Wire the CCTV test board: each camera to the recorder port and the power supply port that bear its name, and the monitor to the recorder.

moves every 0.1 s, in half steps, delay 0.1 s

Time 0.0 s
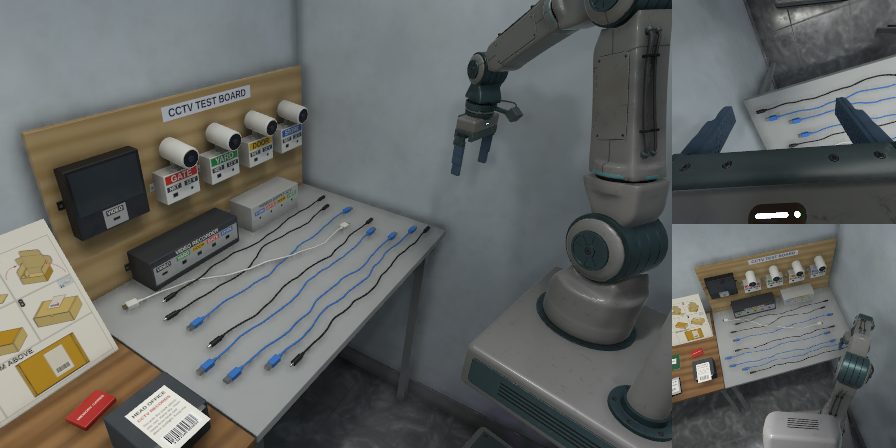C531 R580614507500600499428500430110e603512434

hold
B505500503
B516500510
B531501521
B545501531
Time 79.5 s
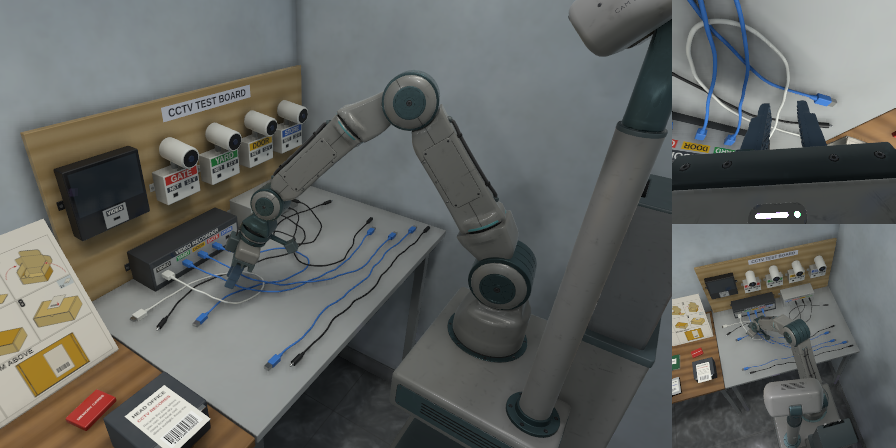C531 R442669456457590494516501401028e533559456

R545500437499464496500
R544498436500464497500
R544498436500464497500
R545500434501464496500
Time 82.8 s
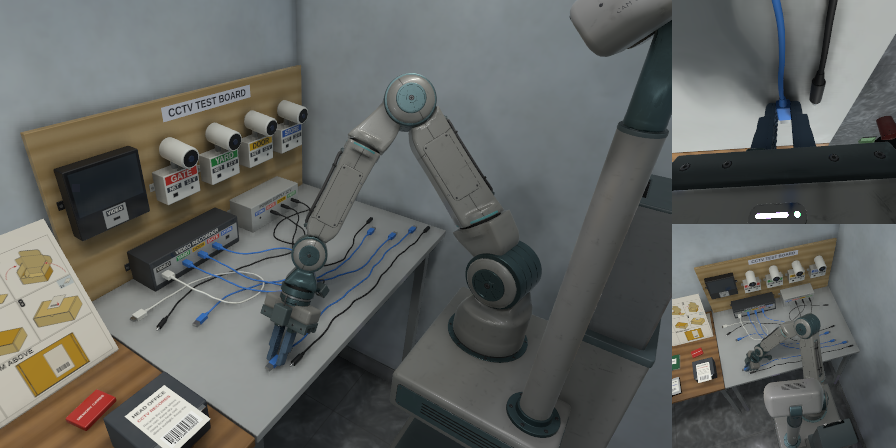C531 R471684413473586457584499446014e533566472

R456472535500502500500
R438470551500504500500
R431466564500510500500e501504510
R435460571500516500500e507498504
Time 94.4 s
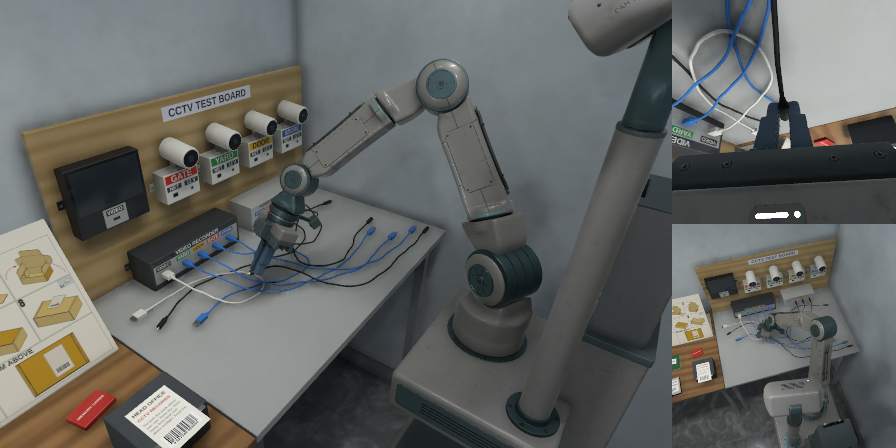C531 R455661465456586475550500413010e551558476

R504492585500538500500
R506498586500538500500
R504502585500538500500
R503506586500538500500
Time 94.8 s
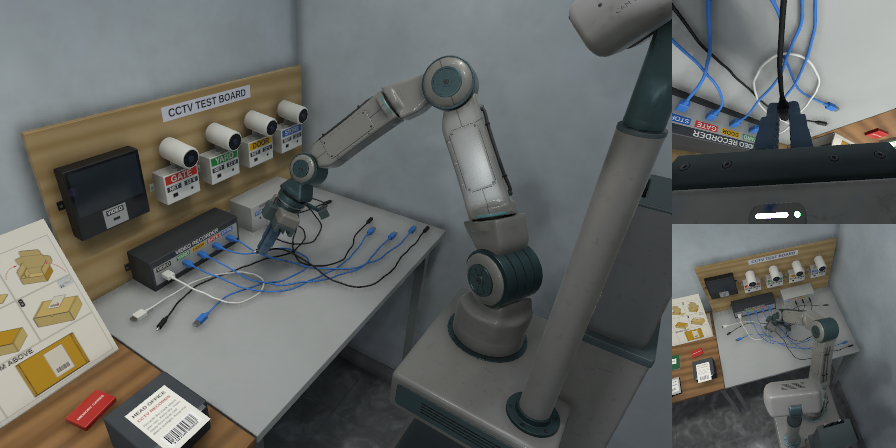C531 R455660483451586488523499403010e553557475

R503508586500538500500
R503512586500538500500
R501516588503538500500
R500520586503538500500
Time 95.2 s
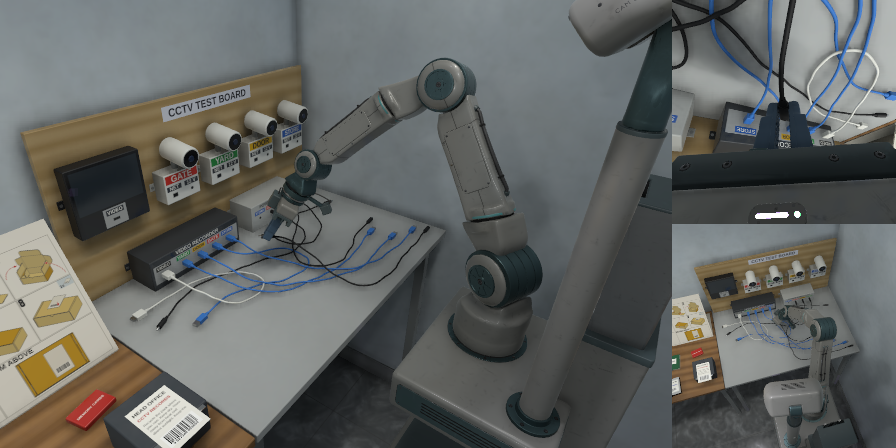C531 R456662500450586500497499400010e551558476

R500522586500538500500
R501526588500538500500
R500530589500538500500
R497532589500538500500
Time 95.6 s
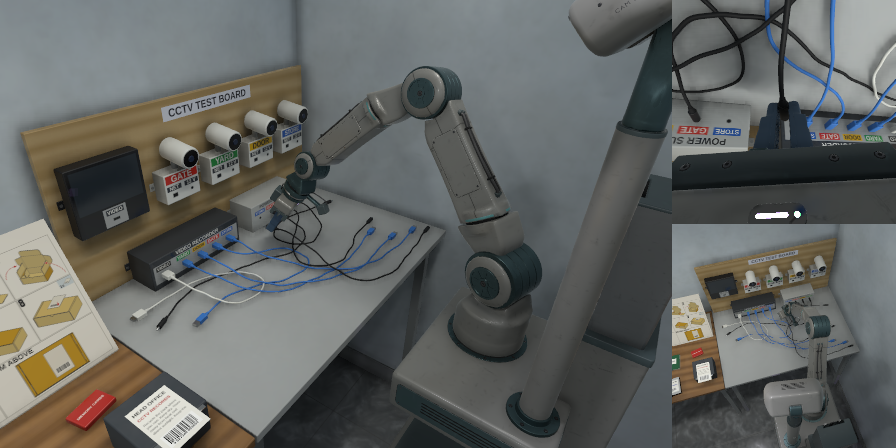C531 R456668519452587515469499405010e545561476

R494534586501536499500
R489534580503530500500
R481524560501520501500
R479514539500512500500
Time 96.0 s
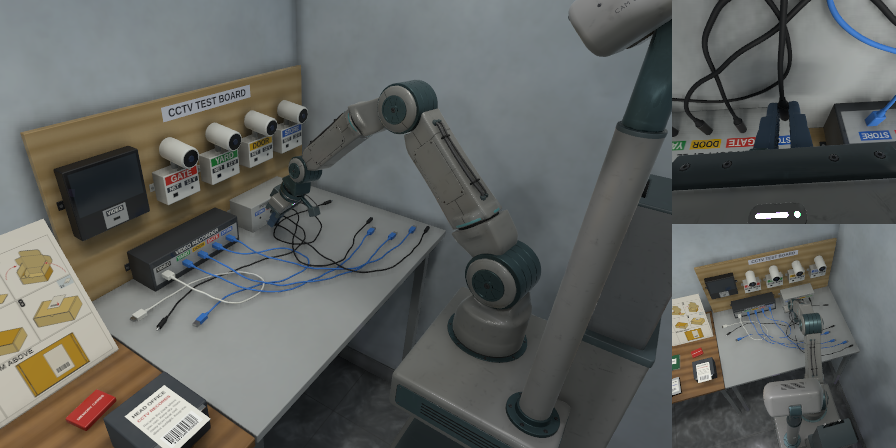C531 R453675537457587527447500415010e534569479

R487506518
R494502506
hold
hold
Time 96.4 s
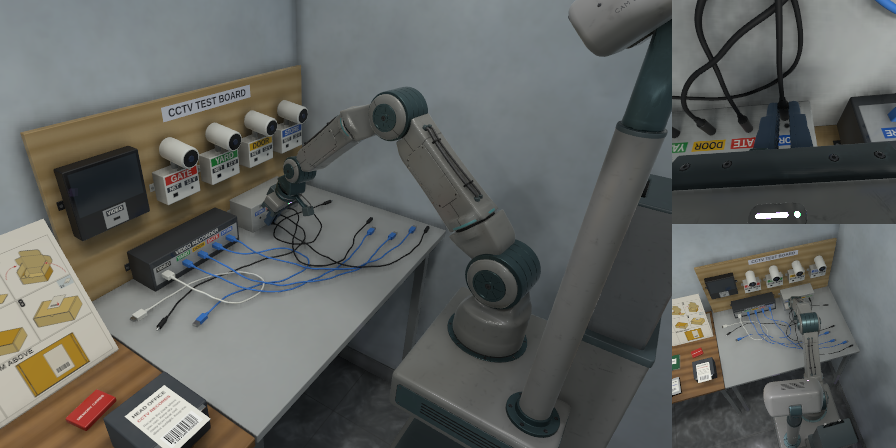C531 R451676541458587528444500417010e530573480

hold
hold
R493498504
R487496507501498501500
R486496508
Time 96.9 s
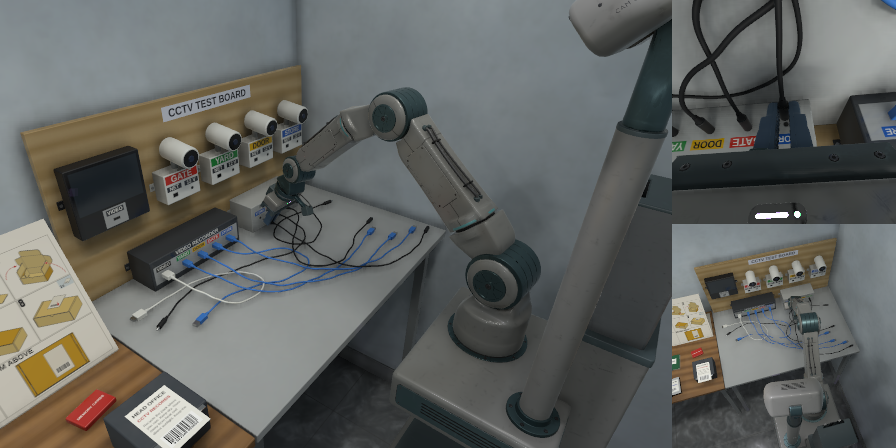C531 R450676542458587528444500417010e530574480

R489496508
R487500510
R484500512
R481500512
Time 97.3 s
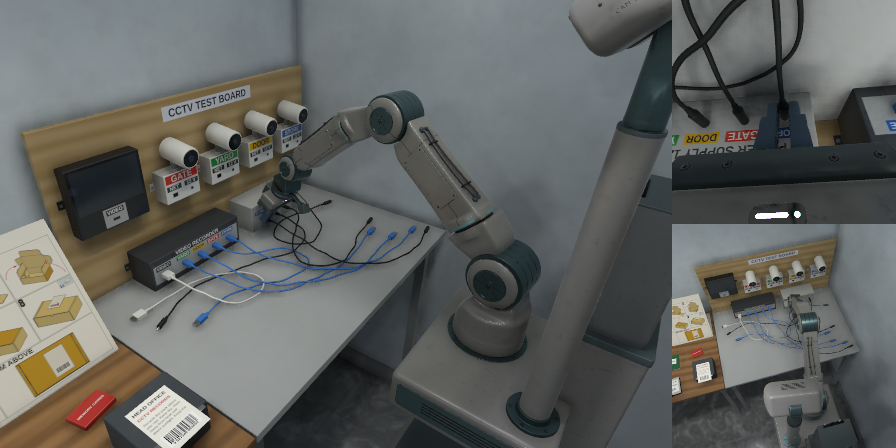C531 R447676543458586528445500417010e528575481

R480500514
R483500511
hold
hold
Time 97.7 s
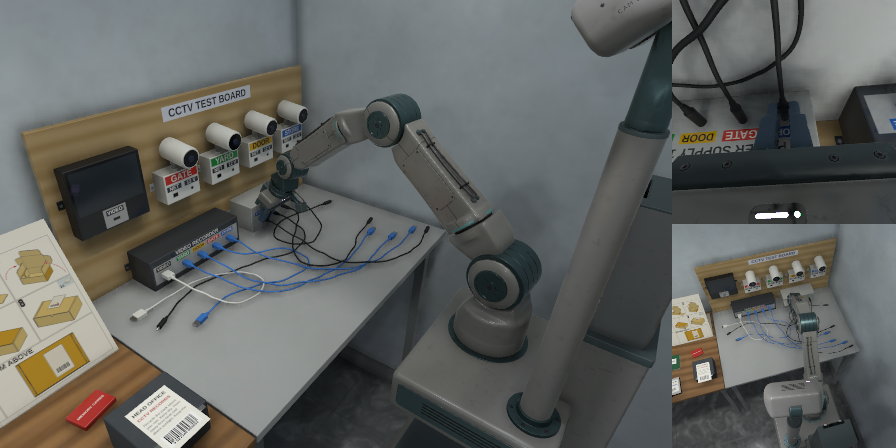C531 R446676544459587527445500417010e527577481

R494498506503500503500
R500498500501500501515
R501498499
hold
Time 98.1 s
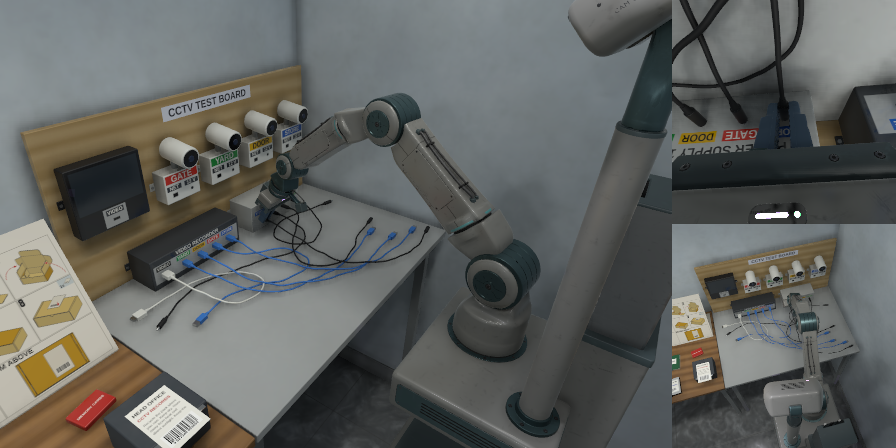C531 R446676544459587527445500417010e527577481

hold
hold
hold
hold
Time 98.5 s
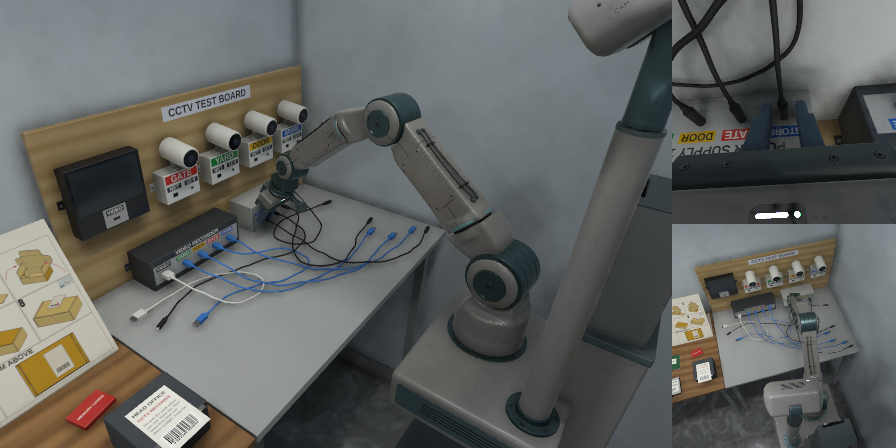C531 R446676544459587527445500417025e527577481

hold
R503498500
R510482490500498500500
R515466478500494500500
R504466455500484500500
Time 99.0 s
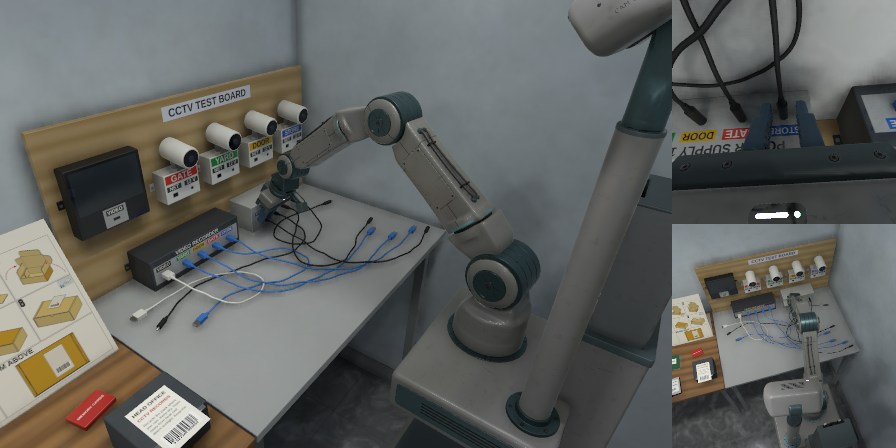C531 R447674543459587527445500416025e528575480

R486478433500472500500
R473488423500466500500
R469494422501464501500
R466498422500464503500
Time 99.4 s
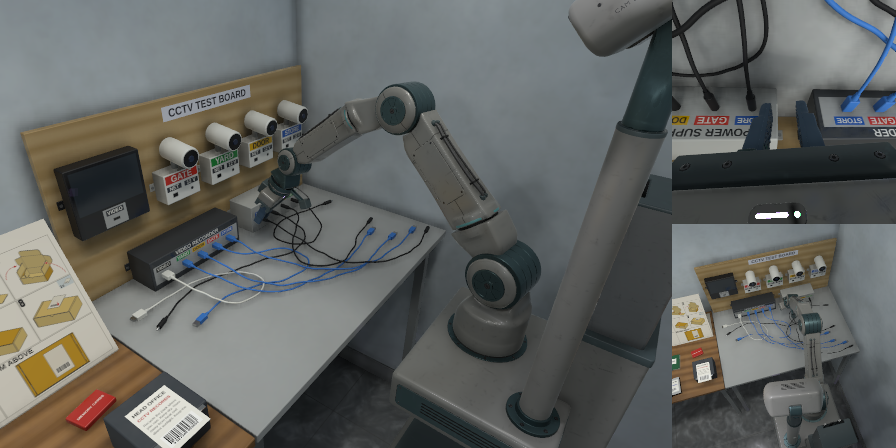C531 R445669530454587519461500408025e533570478

R466500424499464501500
R466502424499464501500
R465502423500464503503
R465502423501464501500
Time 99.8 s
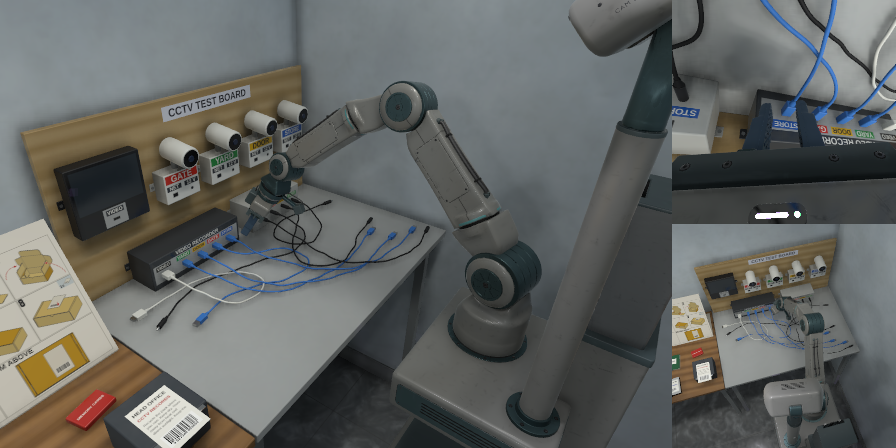C531 R438669513449586506488500401025e535570480

R465502423501464501500
R465502423499464501500
R466500424499464501500
R466500424499464501500
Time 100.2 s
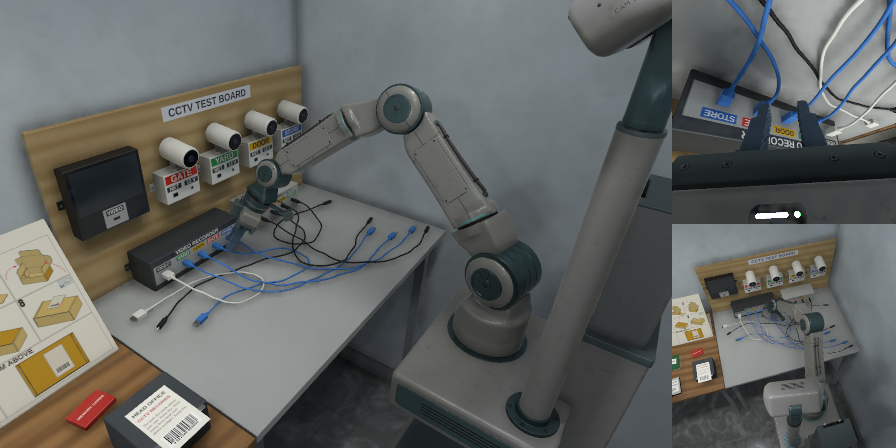C531 R430669496449585492515500401028e533572482

R466500424500464503500
R466500424500464503500
R466498424499464501500
R466498424499464501500
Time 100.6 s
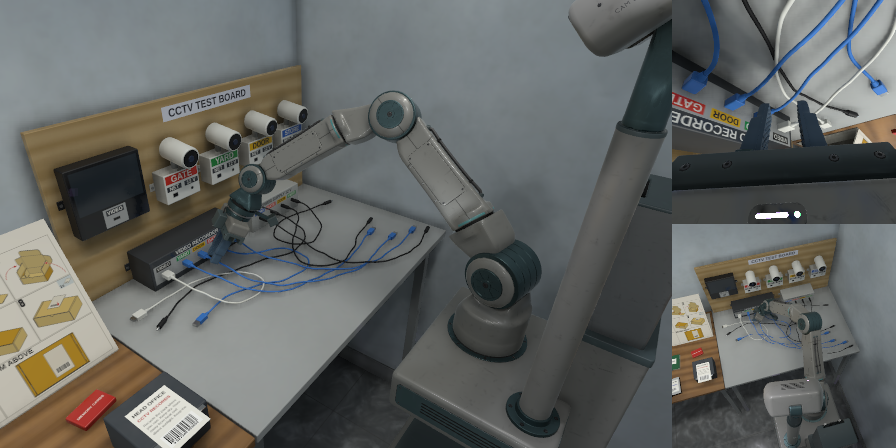C531 R422669478452585477545501411028e527579483

R466498424499464501500
R467498423499464501500
R469498424499464501500
R467498426499464501500
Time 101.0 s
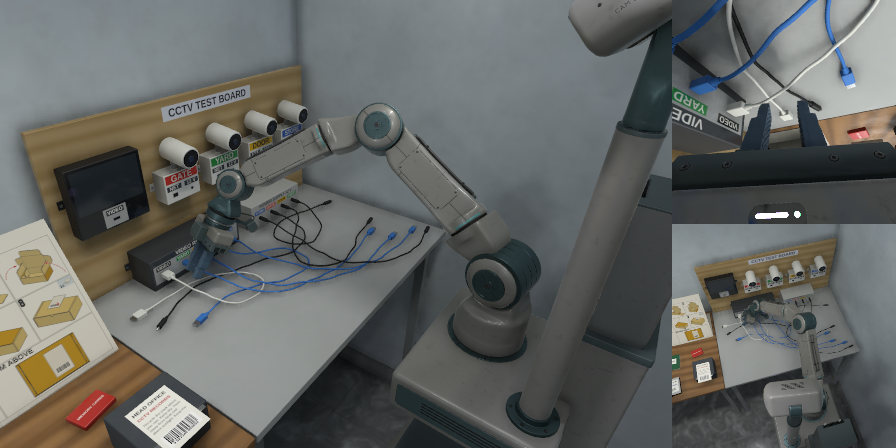C531 R416668463459584465565500424028e521584482

R467500426499464501500
R469502427499466501500
R473506437499470501500
R480512453499478501500
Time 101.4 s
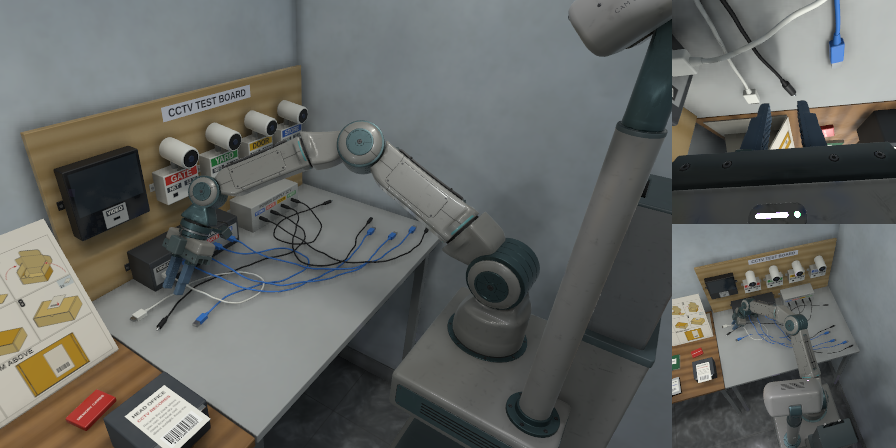C531 R408668445470583453584500446028e509596477

R486518471499486501500
R493512487
hold
hold
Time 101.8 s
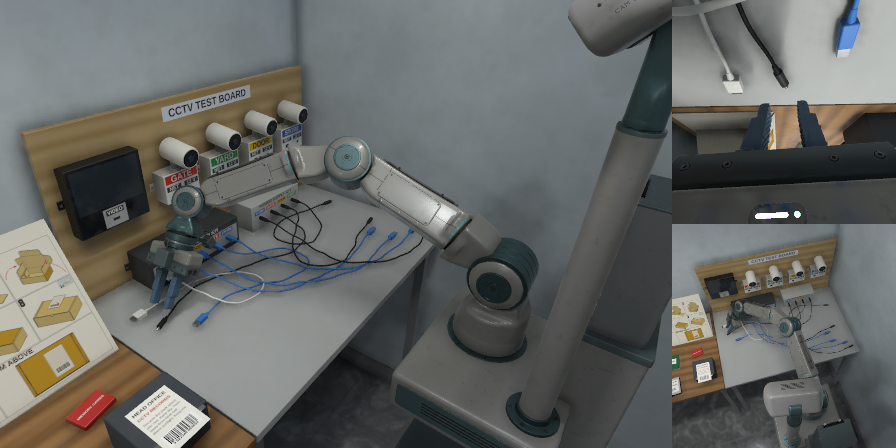C531 R405671440474583450589500454028e506600475

hold
R500506500494500503500
R499514499487500507500
R496522499479500510500
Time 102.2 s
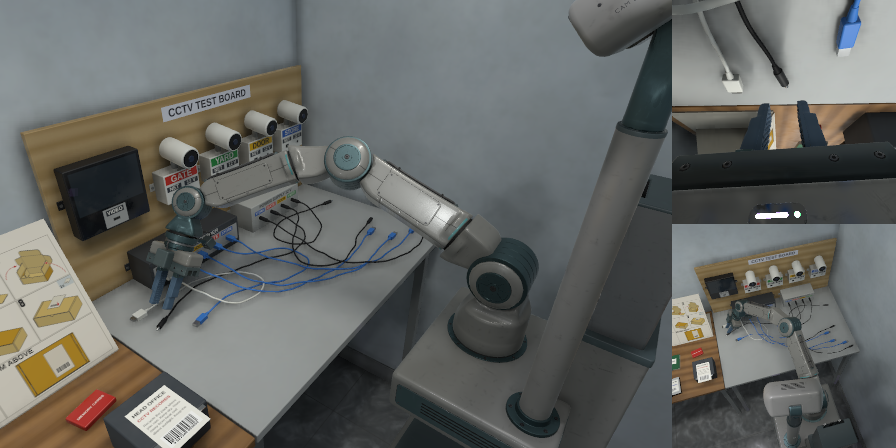C531 R406672440473582449589501454028e506600476

R494526497476500512500
R494532497476500512500
R497536497480500511500
R499536499487500507500
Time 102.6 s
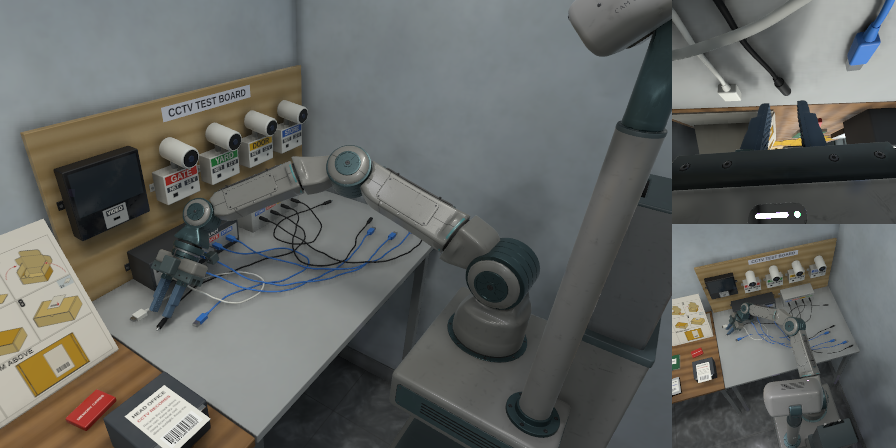C531 R404677439467570436589500454028e507609484

R499530499493500504500
R499516499
R500506500
R500506500501500499472
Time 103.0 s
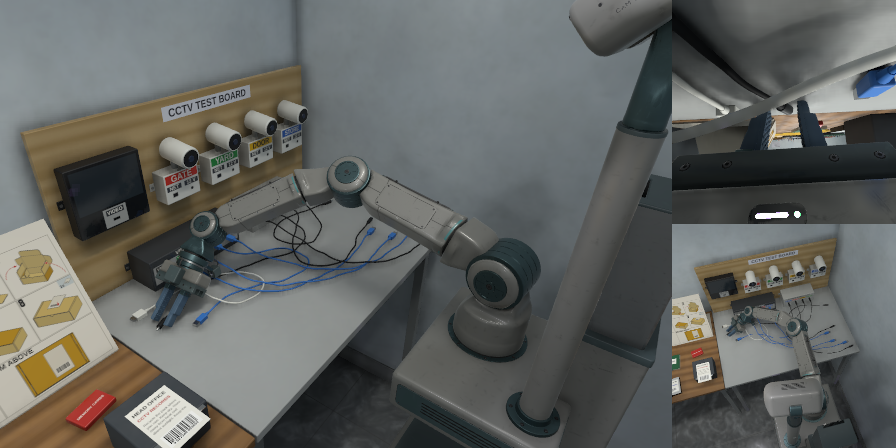C531 R404683439465564432589500454028e508616488

hold
hold
hold
hold
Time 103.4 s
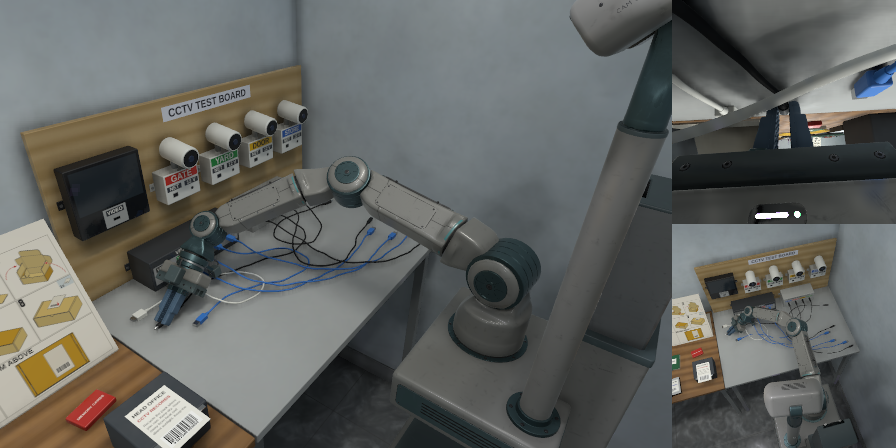C531 R405683439465564431589500455011e507616487

hold
R497484503
R498462507503506500500
R504444518506516497500
R509444533509528494500
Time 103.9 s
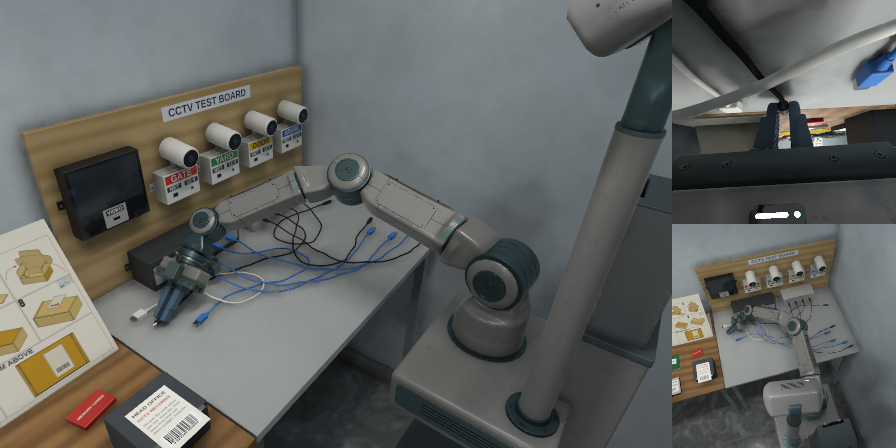C531 R404679439464565433588500453011e508613487

R511454543509534494500
R510462545507534493500
R509470550506536494500
R508472548506536494500
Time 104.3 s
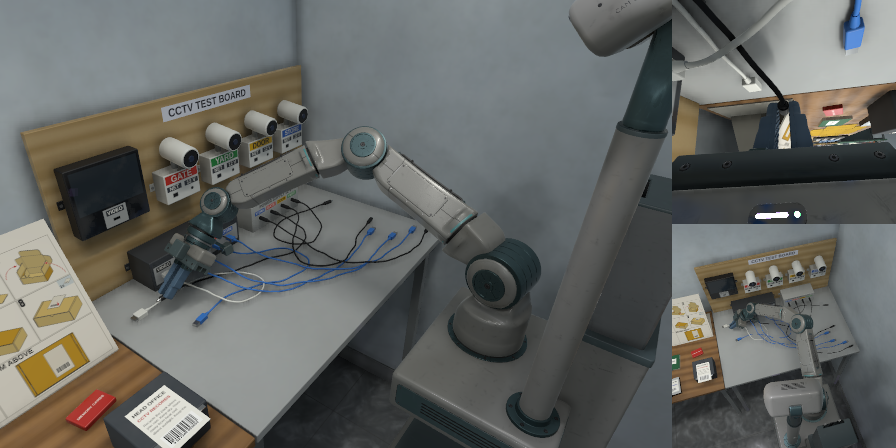C531 R406669448453570446575500434011e516597487

R510472548504536496500
R508472548504538496500
R509474550503538497500
R510474548501536499500
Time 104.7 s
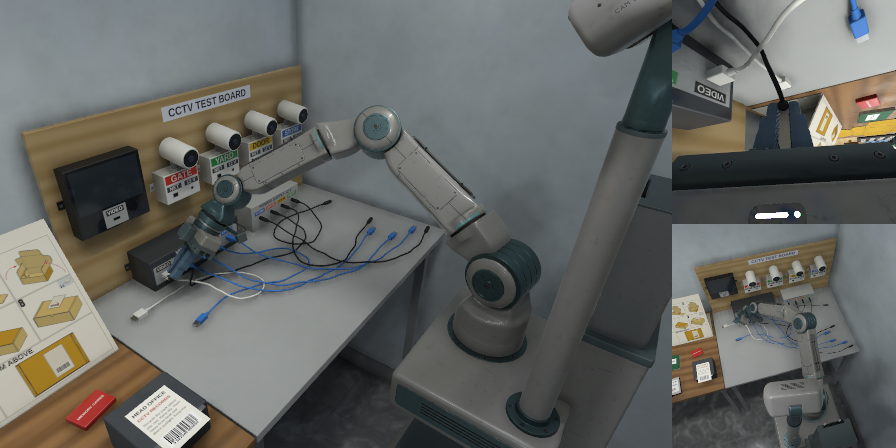C531 R408662460441574466550500414010e523581481

R512472550500536497500
R512472550501538499500
R510472548500538500500
R510470548500536503500
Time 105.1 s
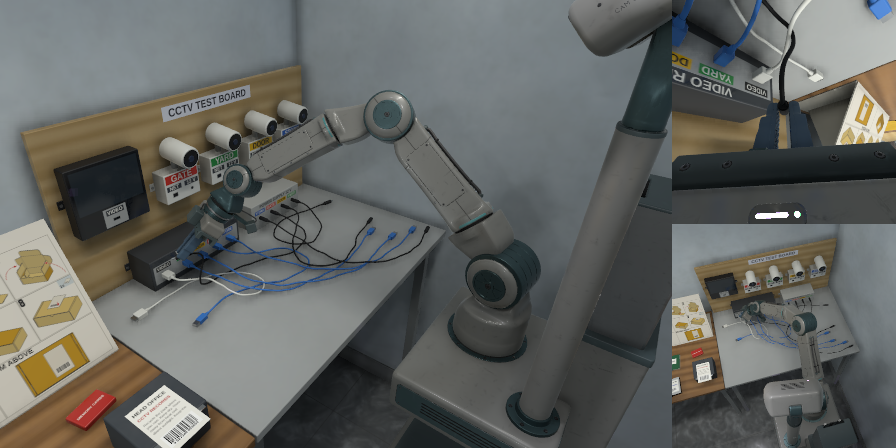C531 R410657469436574482528500404010e526573476

R513470551500536503500
R515470550500538503500
R513472548500538503500
R513470548501536504500
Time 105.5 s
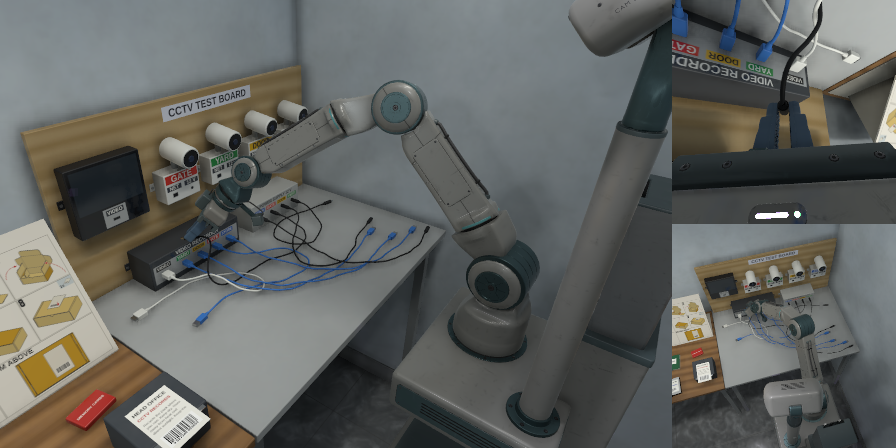C531 R413650481432573502496500400010e529564463

R515468550503536506500
R516468551503538506500
R513468551503538506500
R512466553504536507500
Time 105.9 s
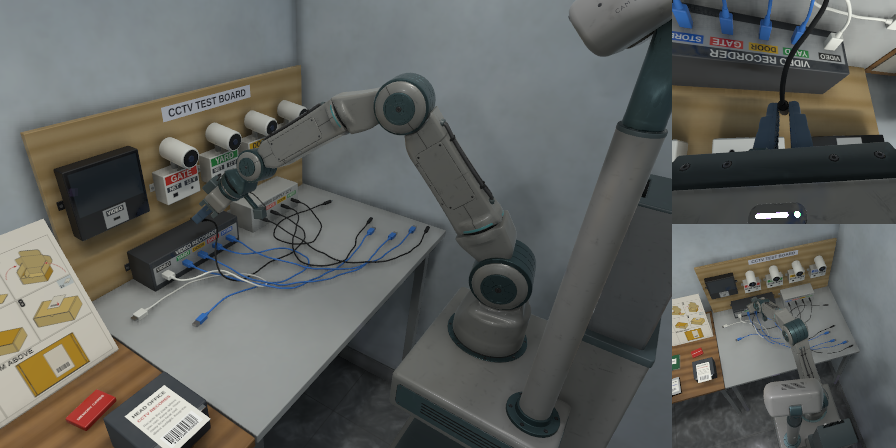C531 R416644493432570523468500405010e528561450

R508468554506534509500
R500472555506530509500
R489480546503522506500
R481488535503512503500
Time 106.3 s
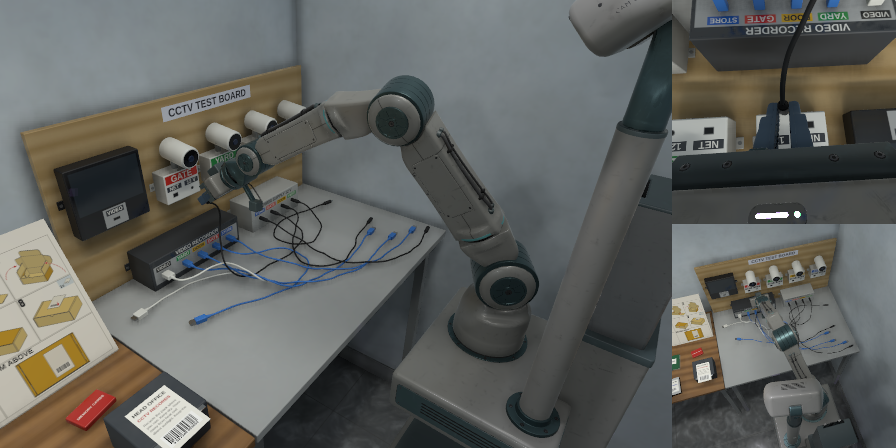C531 R417637504436565540447500415010e523562440

R486496520
hold
hold
hold
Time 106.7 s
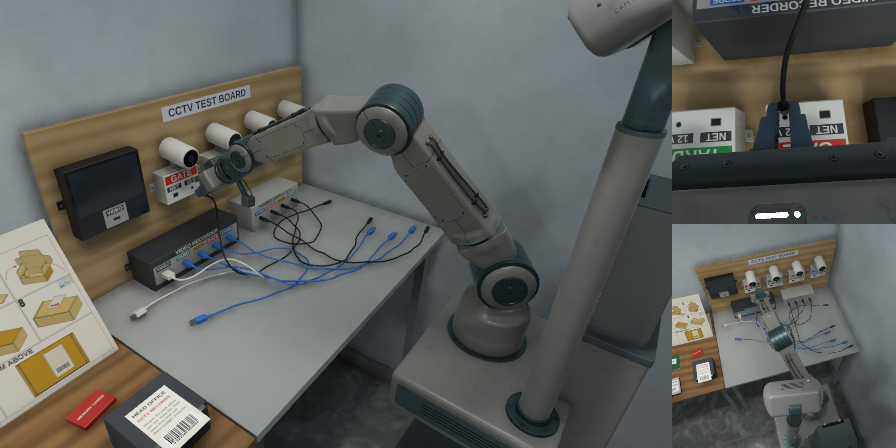C531 R414636507437564543444500417010e521564440

hold
hold
hold
hold
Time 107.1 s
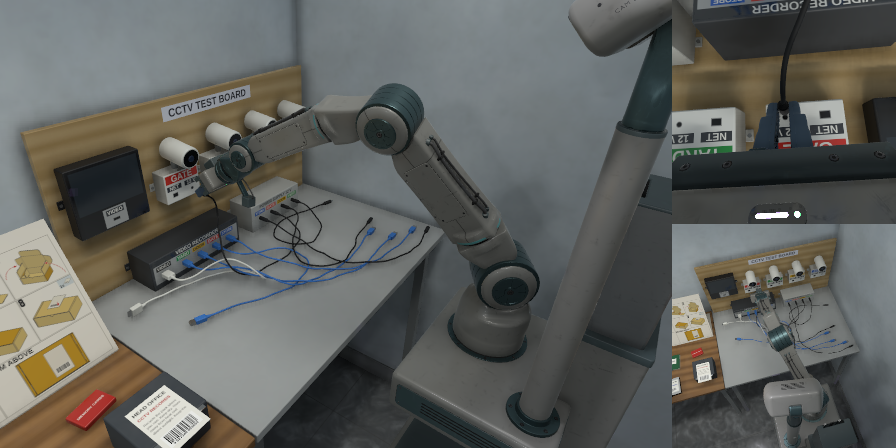C531 R414636507437564543444500417010e521564440

hold
R497496503
R494494506499502501500
R493494507
R491496506
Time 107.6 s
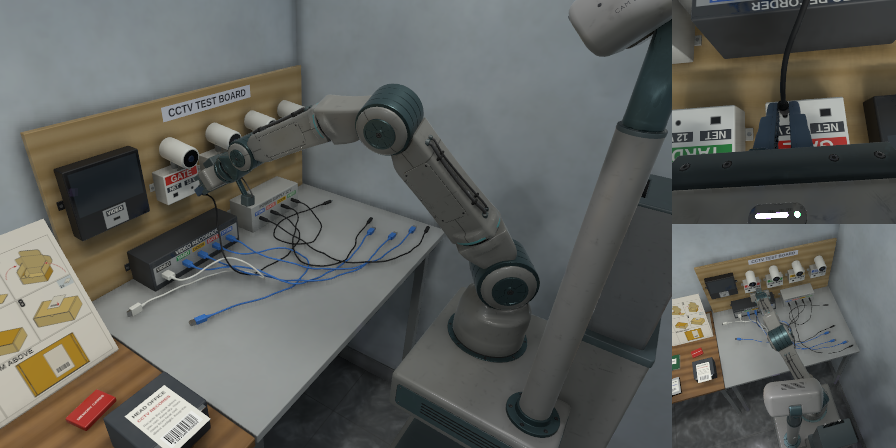C531 R414636508437564543444500417010e520565441

R490496507501500501500
R490498507
R487500510
R486500511
